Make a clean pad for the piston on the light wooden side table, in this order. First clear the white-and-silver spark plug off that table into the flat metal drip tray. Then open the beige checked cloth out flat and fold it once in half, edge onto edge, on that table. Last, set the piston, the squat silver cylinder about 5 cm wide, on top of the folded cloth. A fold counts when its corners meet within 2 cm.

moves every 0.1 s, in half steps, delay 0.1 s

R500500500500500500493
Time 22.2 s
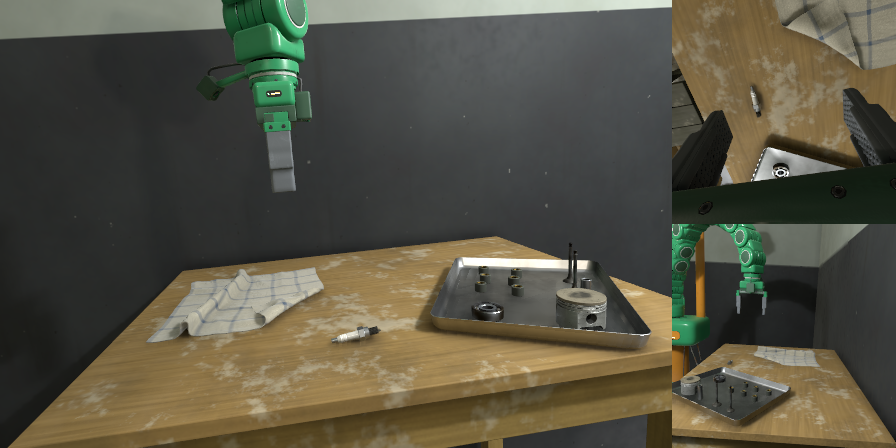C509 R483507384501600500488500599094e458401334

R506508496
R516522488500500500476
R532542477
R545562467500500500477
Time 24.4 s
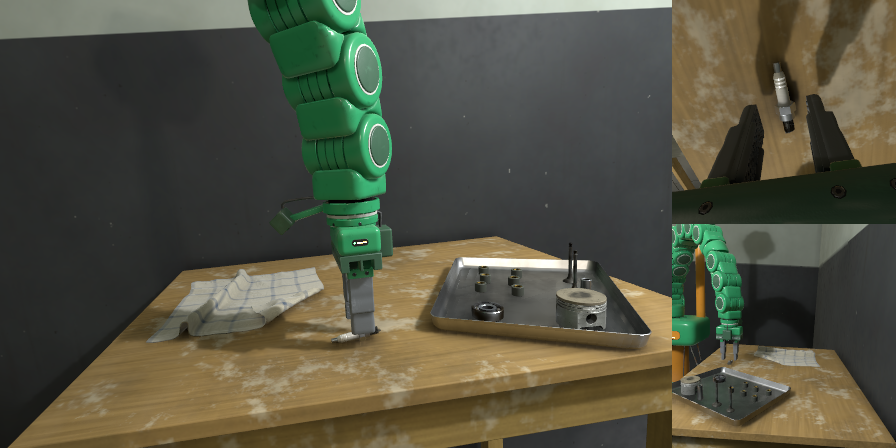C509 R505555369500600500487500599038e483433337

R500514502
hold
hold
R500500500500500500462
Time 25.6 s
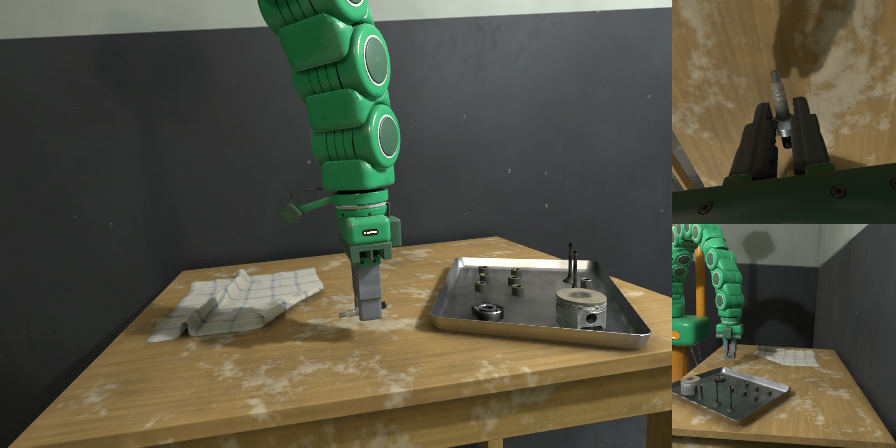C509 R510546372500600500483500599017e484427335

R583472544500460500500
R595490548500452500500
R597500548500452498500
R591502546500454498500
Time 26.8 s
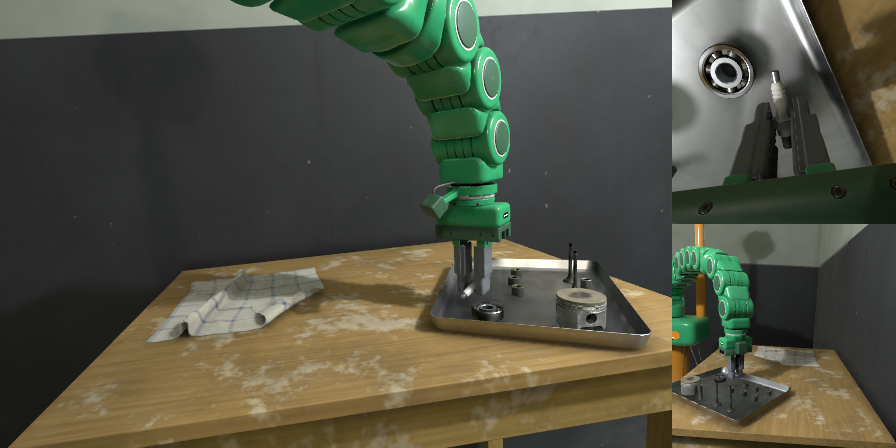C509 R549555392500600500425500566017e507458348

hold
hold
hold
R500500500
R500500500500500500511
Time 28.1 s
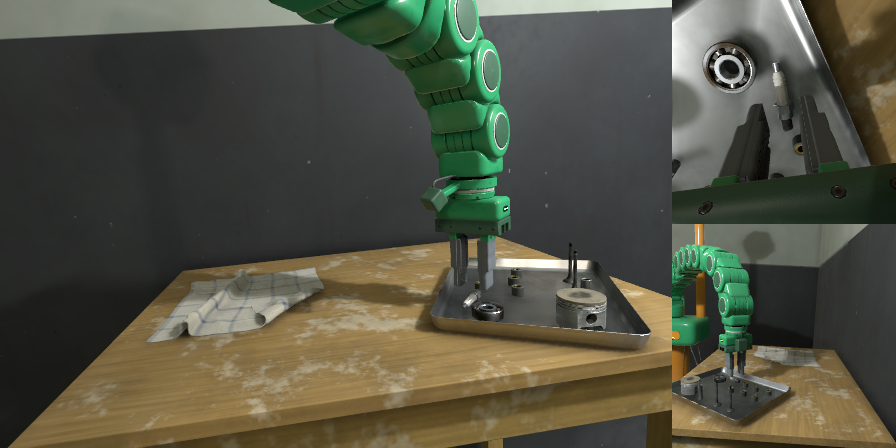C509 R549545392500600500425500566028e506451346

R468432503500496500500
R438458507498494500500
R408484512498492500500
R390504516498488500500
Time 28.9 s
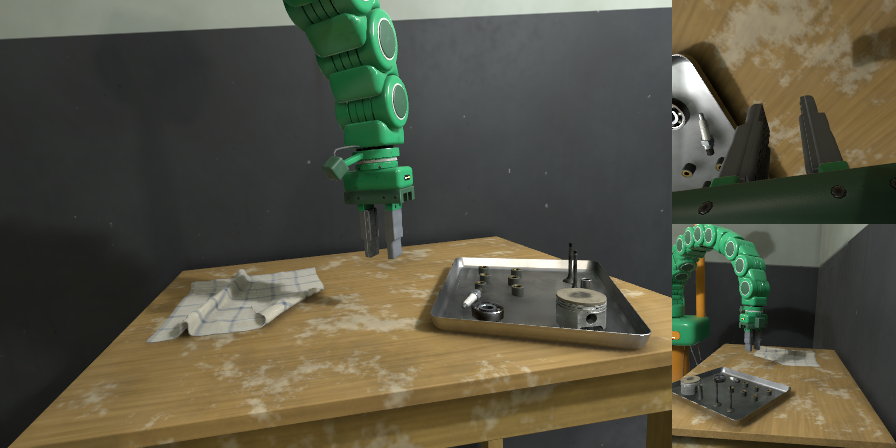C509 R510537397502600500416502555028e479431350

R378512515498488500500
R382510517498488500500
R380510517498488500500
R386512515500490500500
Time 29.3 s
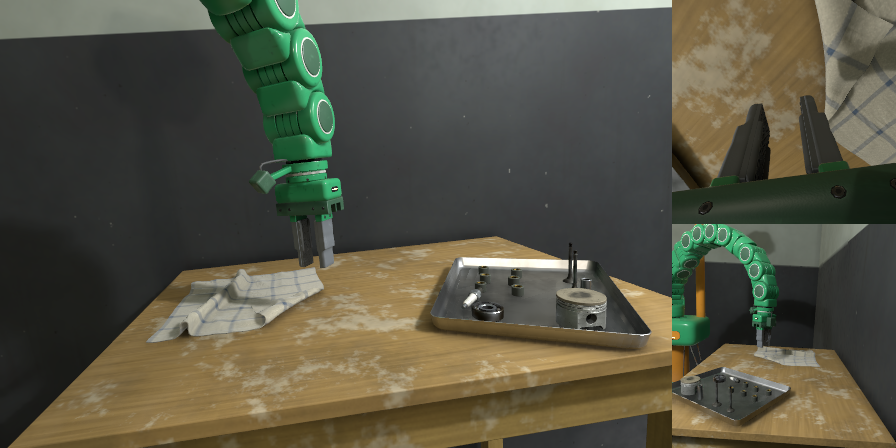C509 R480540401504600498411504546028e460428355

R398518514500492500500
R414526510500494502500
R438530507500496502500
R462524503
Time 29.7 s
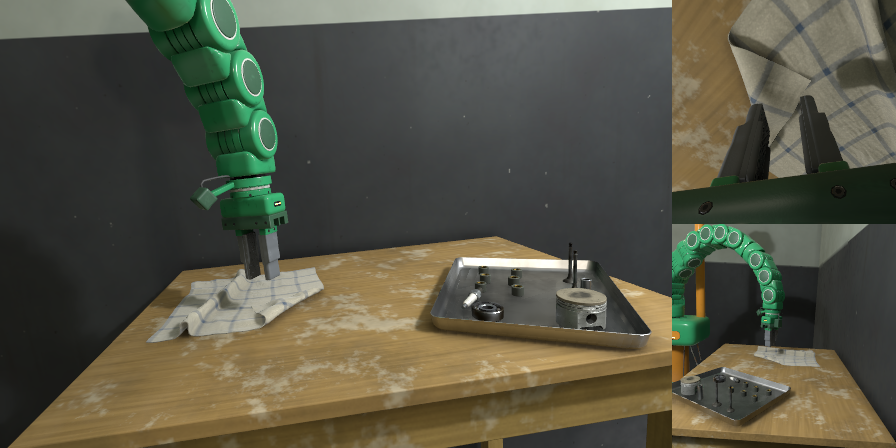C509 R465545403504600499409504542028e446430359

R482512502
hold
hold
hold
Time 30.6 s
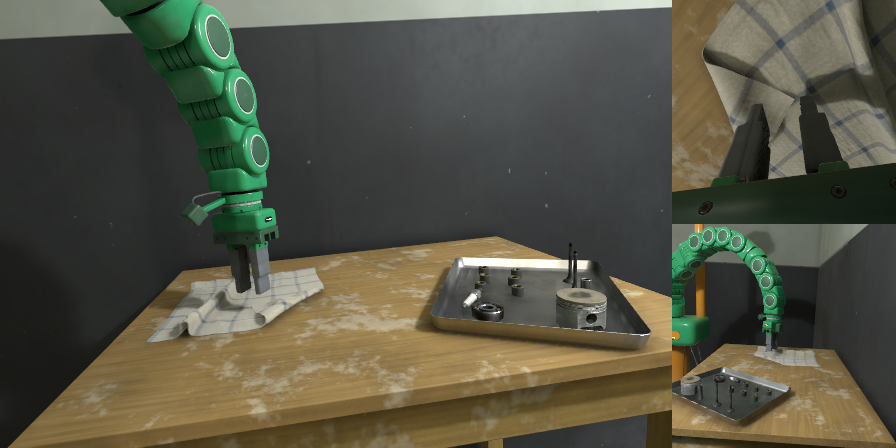C509 R463553403501600499409501542028e447435361

R500528502
R500520500
R500510500
hold
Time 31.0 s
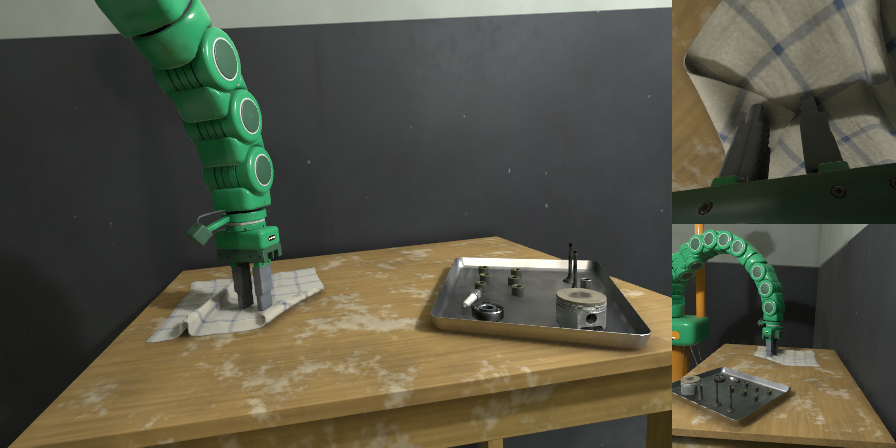C509 R463557404501600500409501542028e447438362

hold
R504502498500500500494
R508500496500500502490
R508500494500500502490
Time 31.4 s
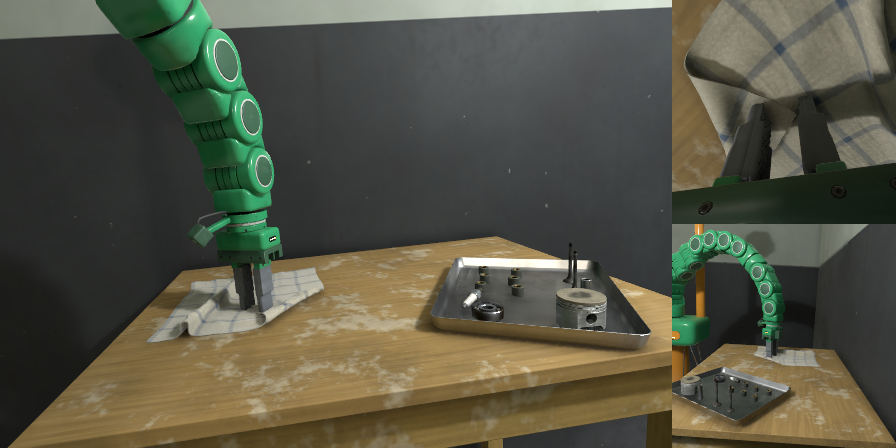C509 R464557403501600500409501542018e448438362

R508502496500500500491
R508502496
R508500496500500500495
R508500496
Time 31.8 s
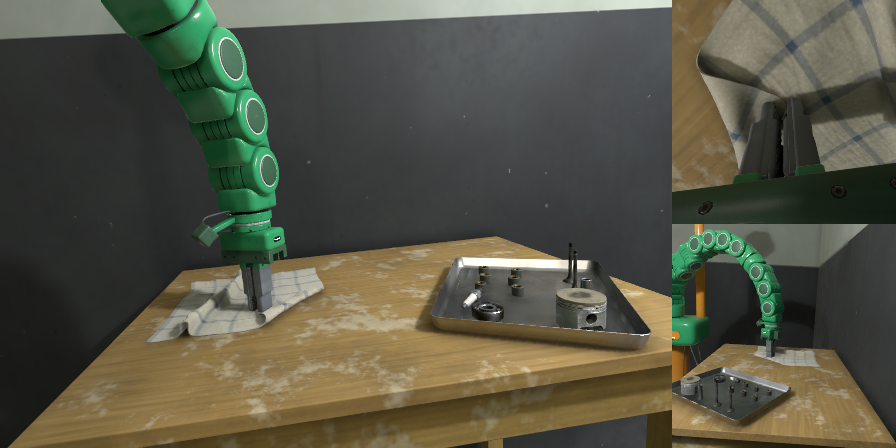C509 R465557403501600500409501542002e450438361

R506502496
hold
R502500498
hold
hold
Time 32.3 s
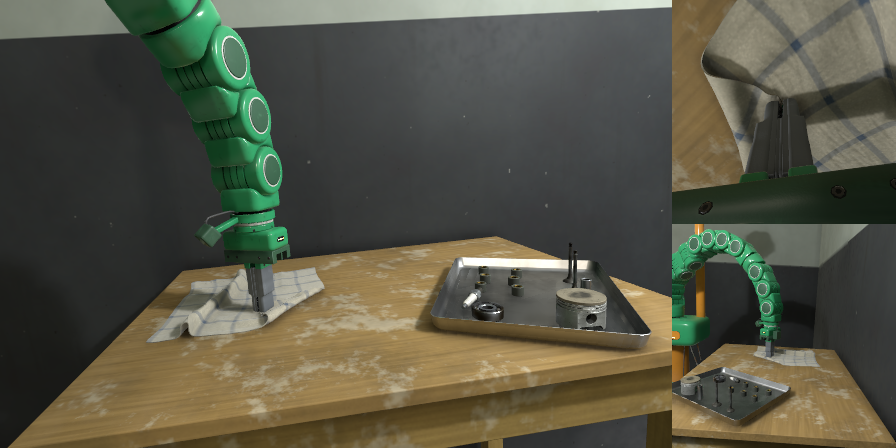C509 R466557402500600500409501542002e450438361

hold
R514486494502502502500
R532470487504504506500
R550456481506508510500
R563452475508510514500
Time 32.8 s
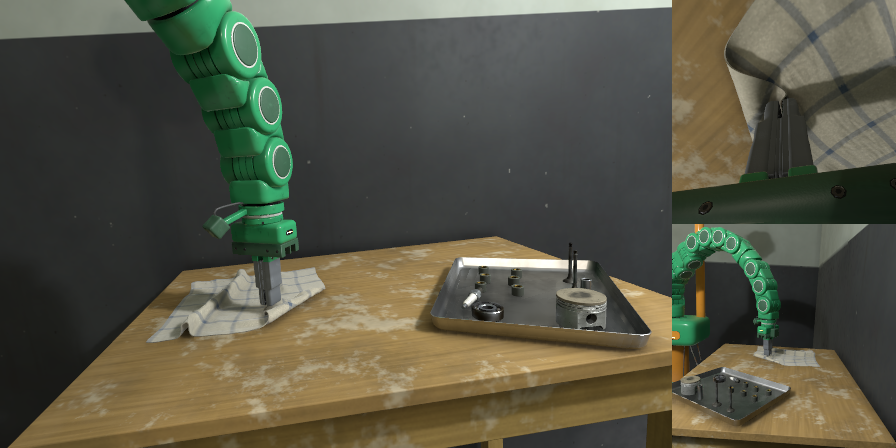C509 R475549399495600504411494546002e458433356

R575474470512510520500
R579502468515510524500
R579518468515510526500
R575522472517510528500
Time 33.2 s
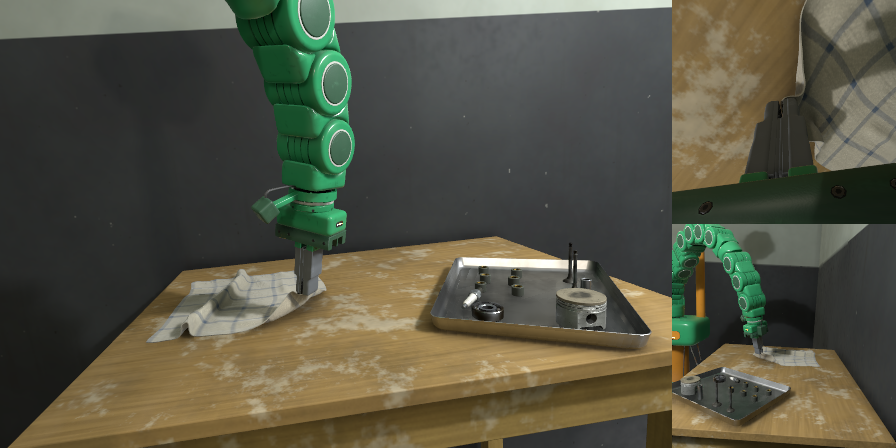C509 R490549393480597514417475550002e483434342

R567522477517510526500
R560520479515508524500
R548520481512506522500
R540518485510506518500
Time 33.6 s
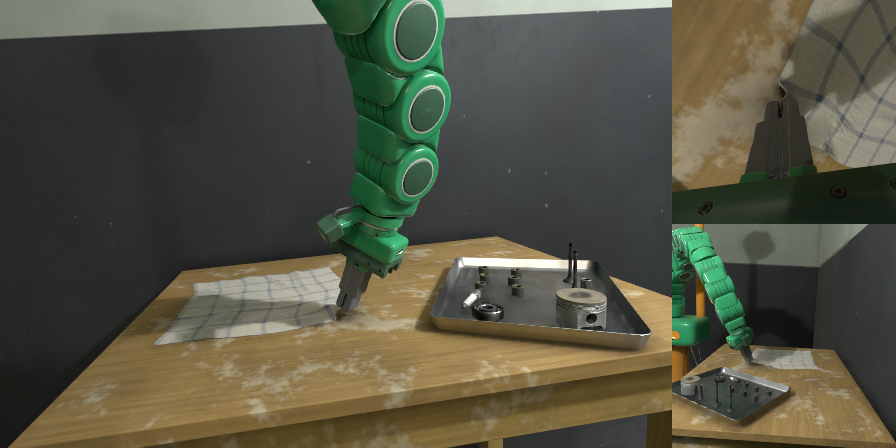C509 R503554388463589527427454551002e502445330

R524510491
hold
R498500500500500500500
hold
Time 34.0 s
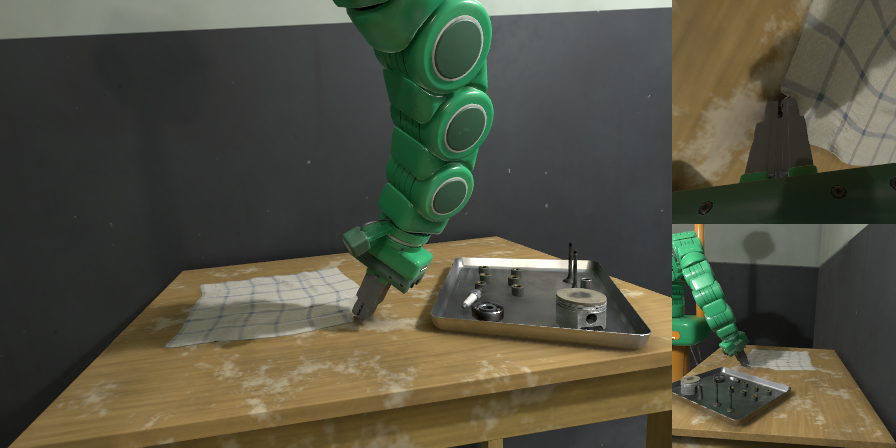C509 R506555386460587529430450551002e505449328

R500498500500500500516
R502494500
R504486498
R508466494496500494500
R508446492492500490500
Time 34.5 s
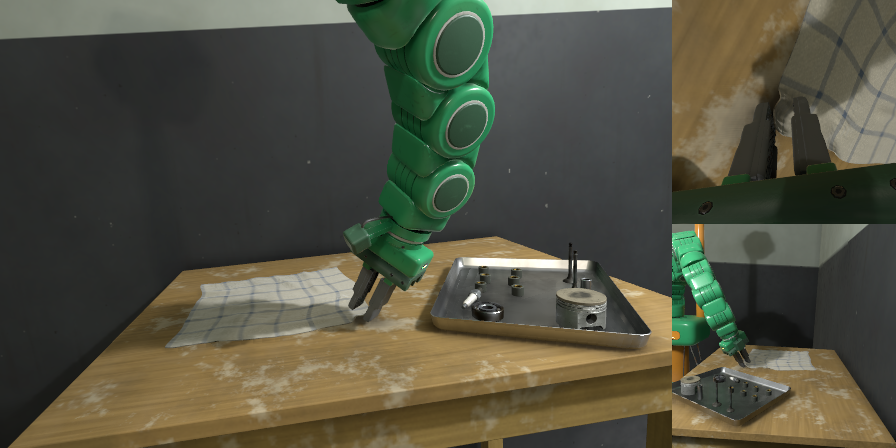C509 R507553386460587529430451551018e505445327

R498442502490500488500
R478454516490502486500
R447472537490504486500
R419488556490506488504
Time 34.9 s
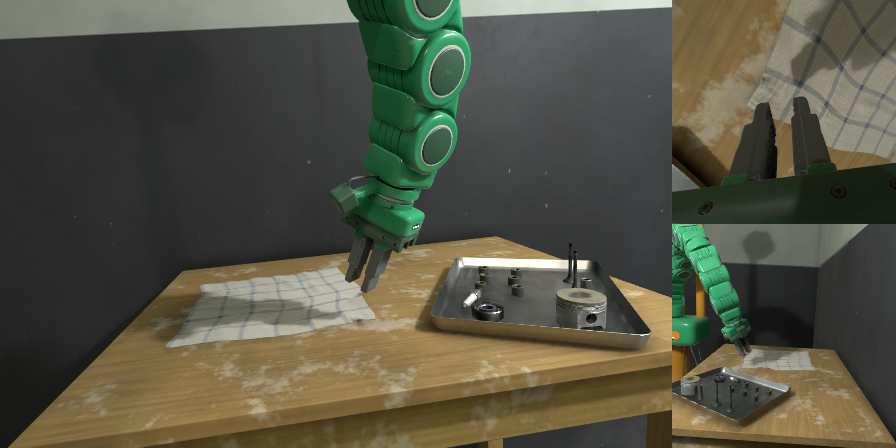C509 R504542388470593523426462556018e495433332

R405500566490506488500
R401502568490506488500
R399500568488506488500
R401500566488506488504
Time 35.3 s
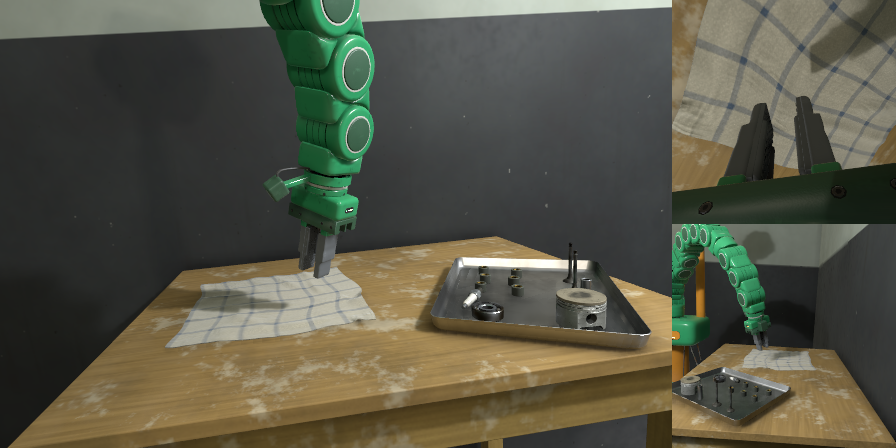C509 R480542405481597514426476562022e472431350

R401500568490506486500
R402496570492508486504
R402496570492506488500
R403500568490506488500
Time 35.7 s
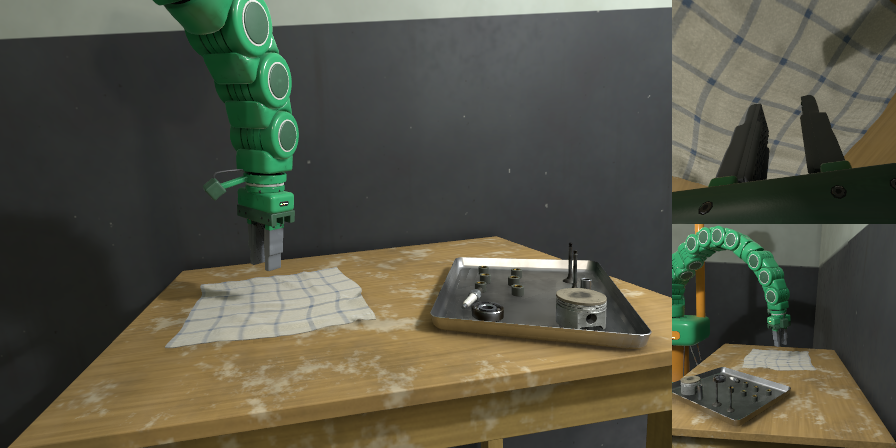C509 R461541418491599508427488567030e449433364

R404500570490506488500
R403502568490506488500e417542556
R411508562492506490500
R421518556494504492500
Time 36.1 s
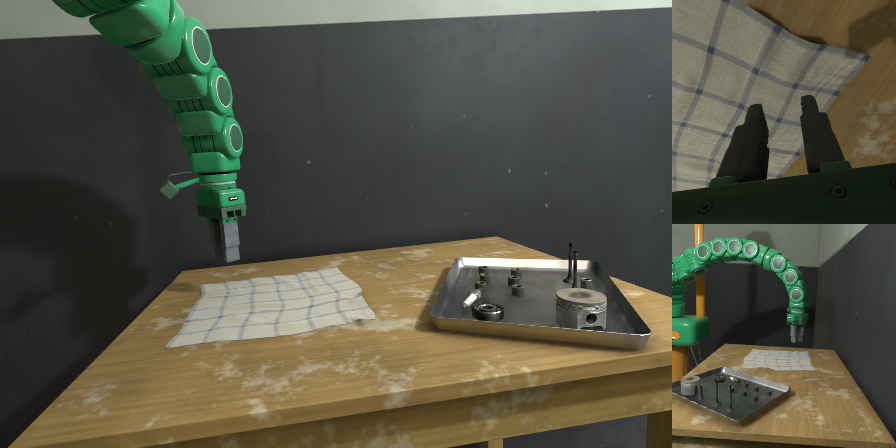C509 R439542433500600499429500571030e431443376

R441522543498502496500
R463528527
R482516512
R494506504
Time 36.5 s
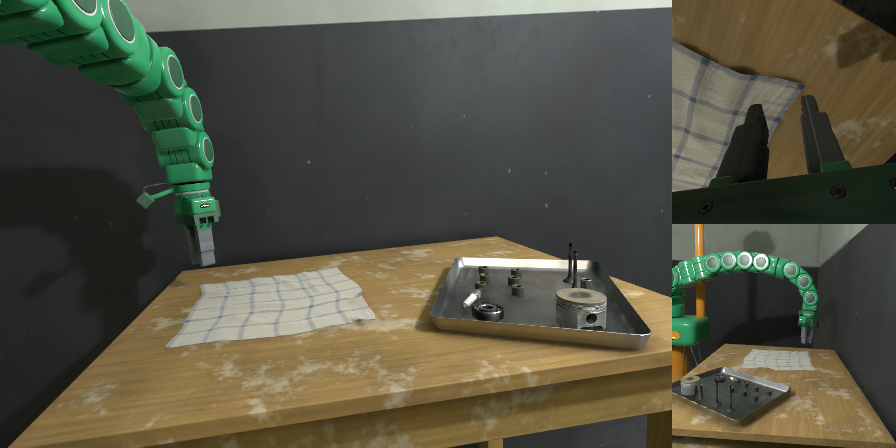C509 R428547442503600497431504572030e425453382

R500500500
hold
hold
hold
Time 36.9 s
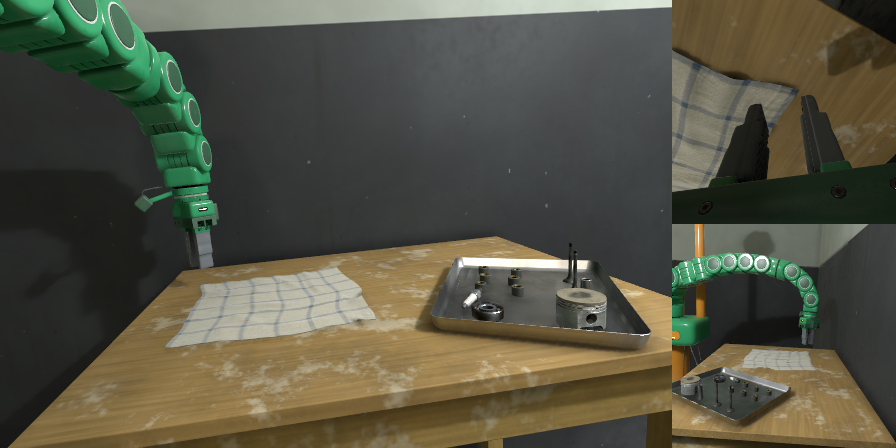C509 R427547442503600497431504572030e425452381

R498516502
R494532504
R494538502
R496534502
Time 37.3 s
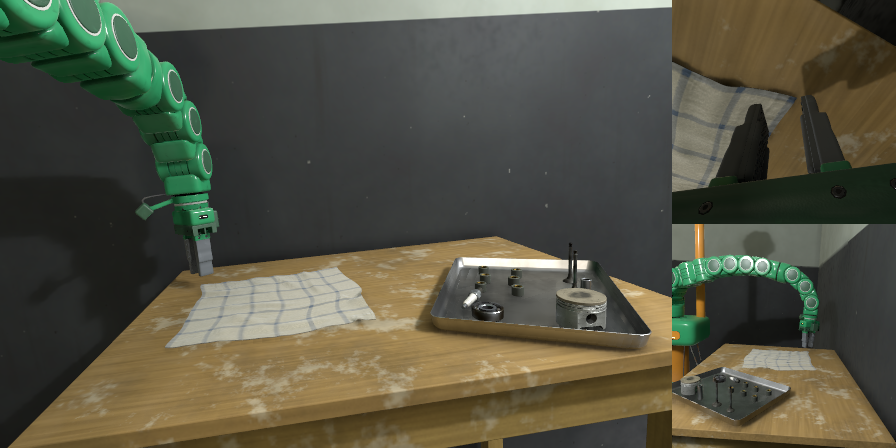C509 R426553442502600497431504572030e424457383

R498528502
R498520502
R500510502
hold
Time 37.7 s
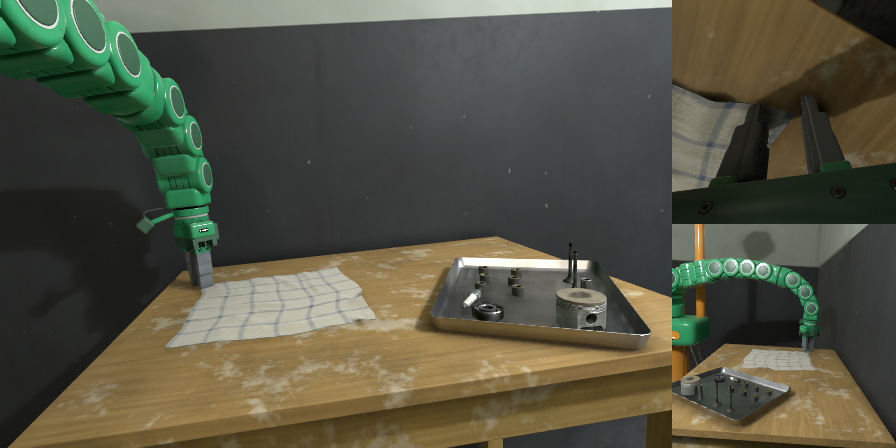C509 R426557443503600497431504572030e424460383

hold
R504502498500500500492
R506500496500500500485
R508500494
R506502494502500500492
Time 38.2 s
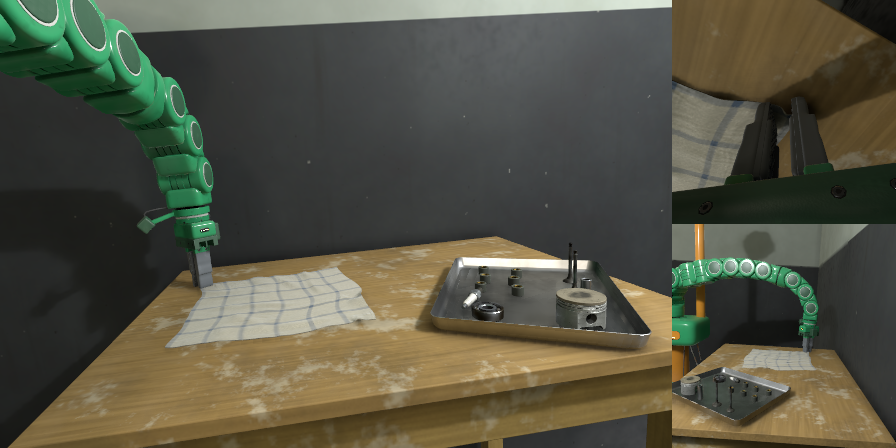C509 R427557442503600497431504572015e425460383

R506502494
R506502492500500500495
R508502490
R506502492
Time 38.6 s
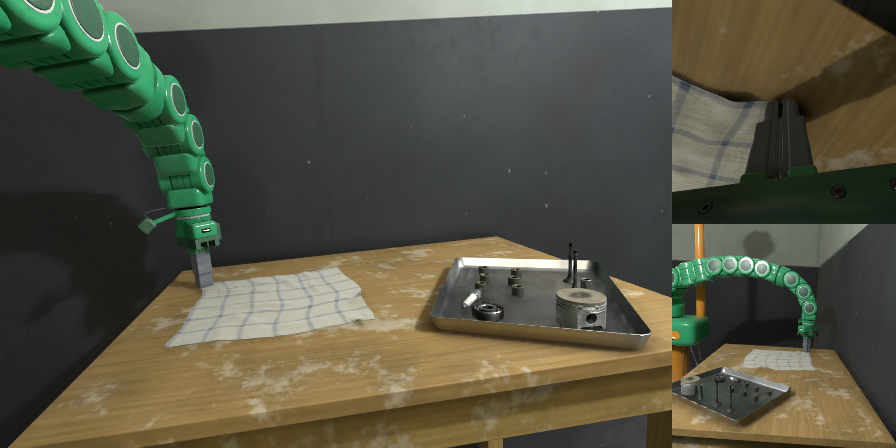C509 R428557441503600498431503572002e425458382

R504502494
hold
hold
hold
R506490484502508500500
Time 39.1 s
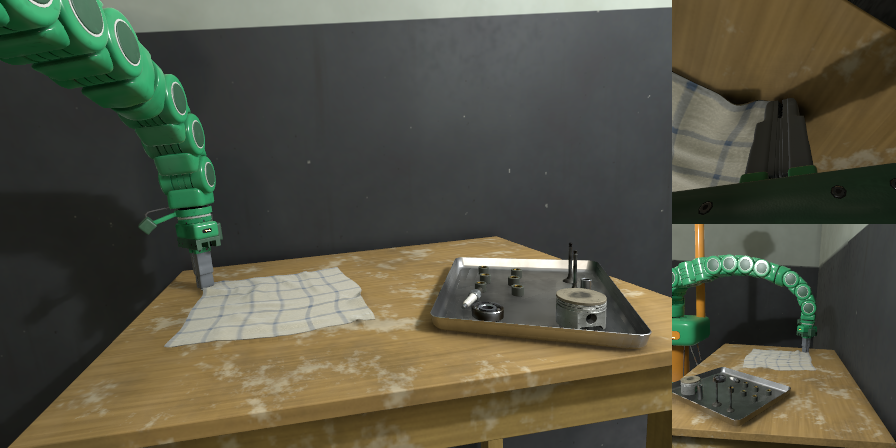C509 R429557440503600498431503572002e425457382

R511476470504516500500
R515464460506522500500
R517454452508526498500
R519452446508528498500
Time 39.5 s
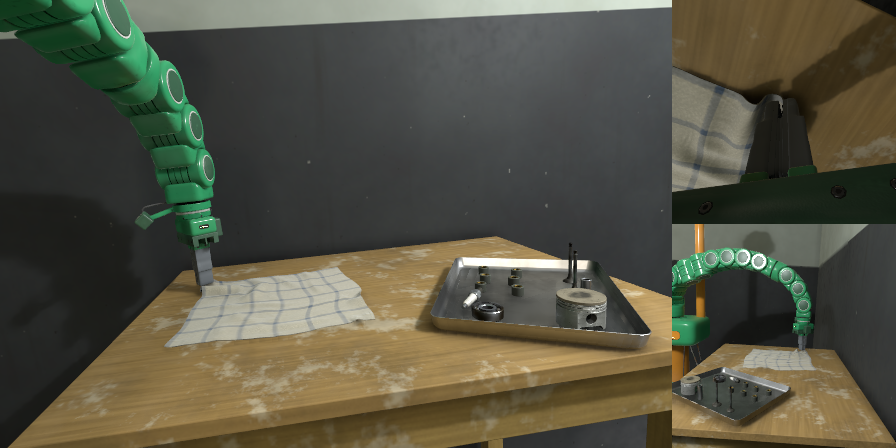C509 R432551433503600502441500581002e425444374

R519450444510530498500
R517450440510532496500
R515448440512532496500
R513448438514532494500
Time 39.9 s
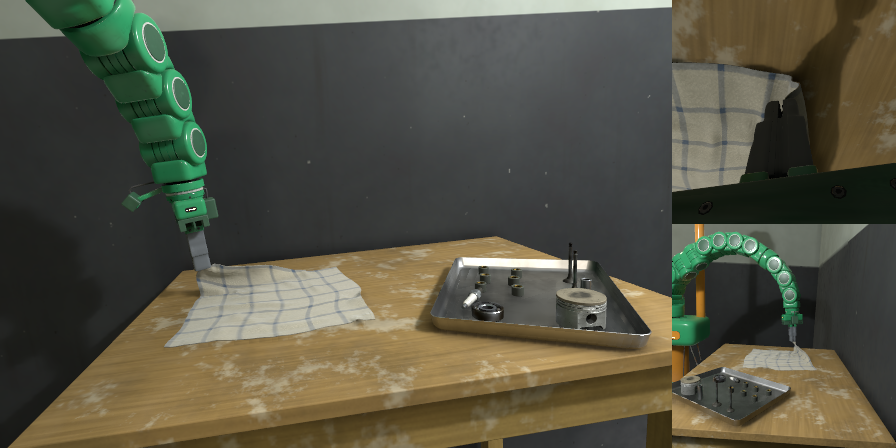C509 R436540420507599510461493592002e422427361

R510460430516534494500
R508474428520538494500e465452433
R506500428522538494500e459476441
R504526428524536495500e447502451
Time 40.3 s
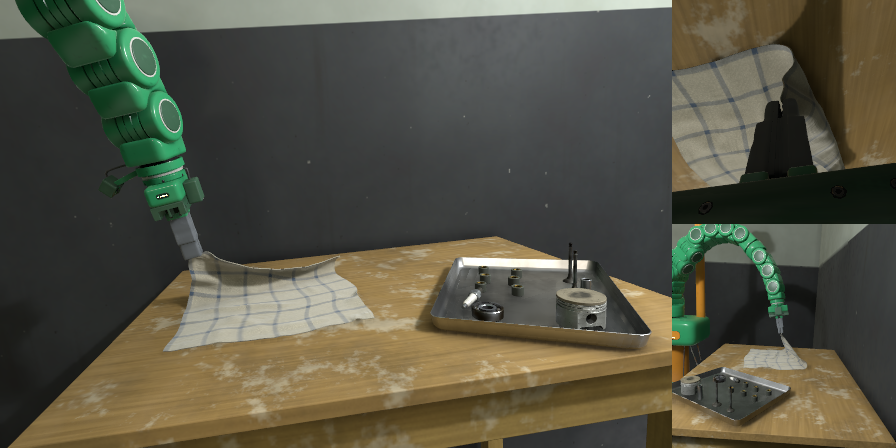C509 R438533405515596522486480597002e414417347

R504536428528536495500e443518457
R504542428526536495500
R501542436524530495500
R499538446524524495500
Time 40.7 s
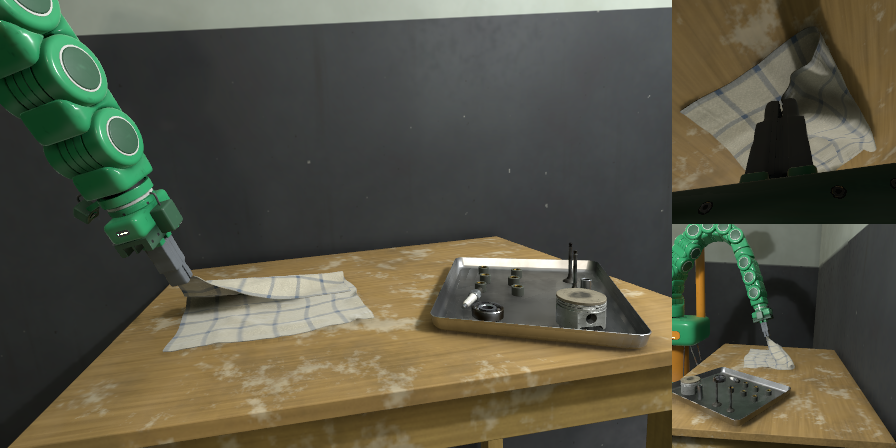C509 R439542389526590535511461591002e403423339

R495538450522522498500
R495540452520522498500
R495536460518518498500
R497530464514514500500e494536502
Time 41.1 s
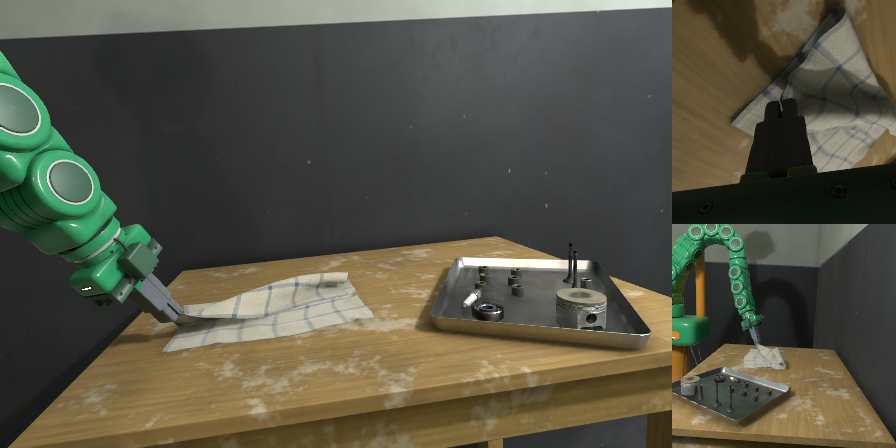C509 R439551378534583544525446581002e396432337

R498518478510508500500e502522502
Re500510502
hold
R500500500
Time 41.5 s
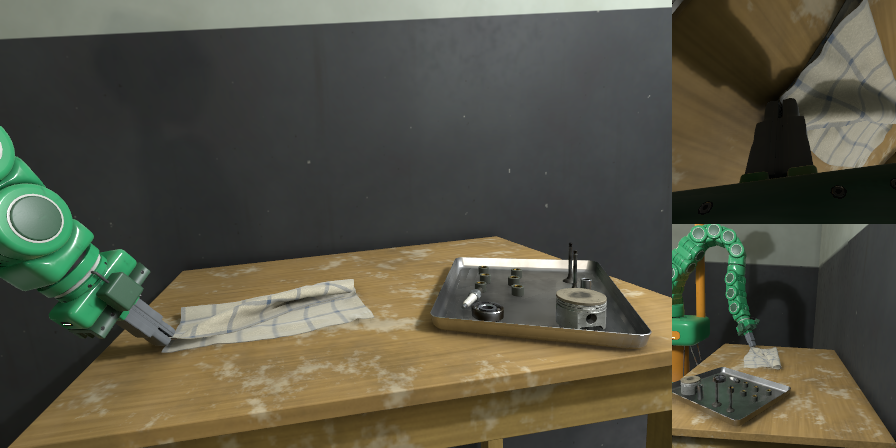C509 R438554375537580548528441576002e396435337

hold
hold
R500494498500500500516
R498488496498502500500
R496472492494500504500e510464482
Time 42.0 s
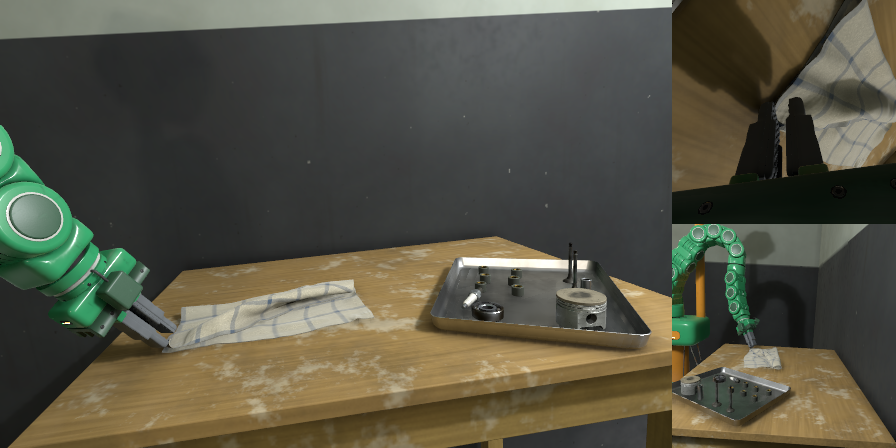C509 R438552374537580547529442576018e396433337

R496456490490498508500e525440473
R506448494484494510500e541430471
R520446504480486510500
R544466521478474508500
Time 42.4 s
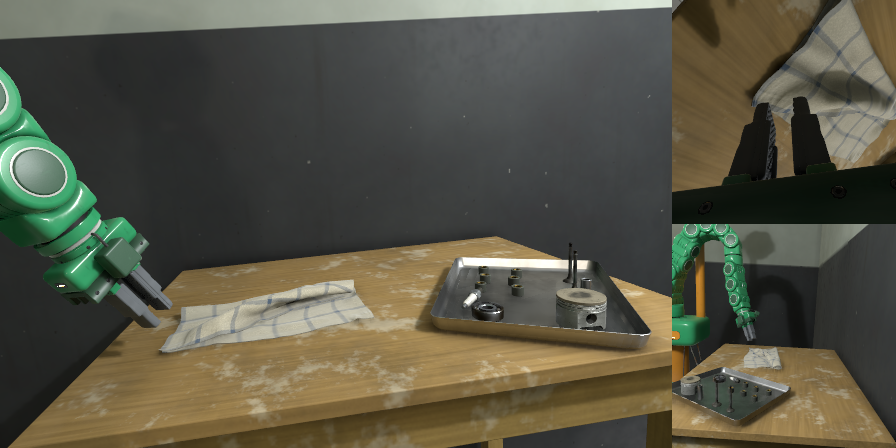C509 R439542373529587540528453583018e405420331

R569486540480466506506
R585498548478458504500
R597500556476450505500
R603502554476448505500
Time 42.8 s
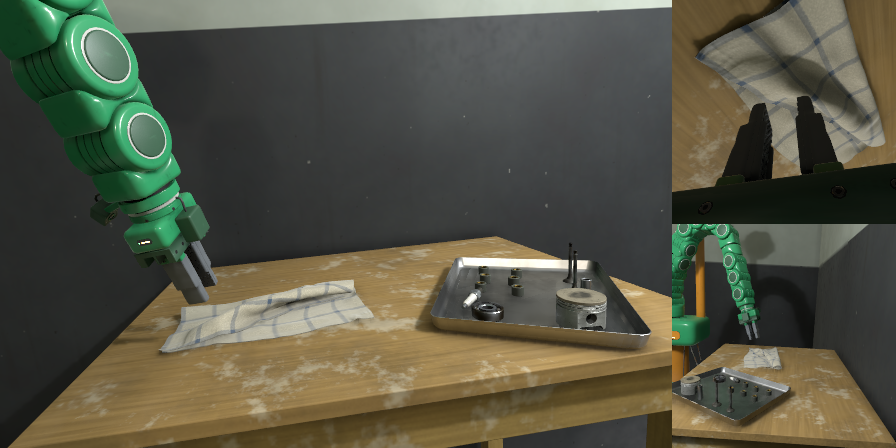C509 R457541383514594530501470595024e436417336

R601500550478452504500
R593502548478454502506
R587502544480458502500
R585502538482460502500
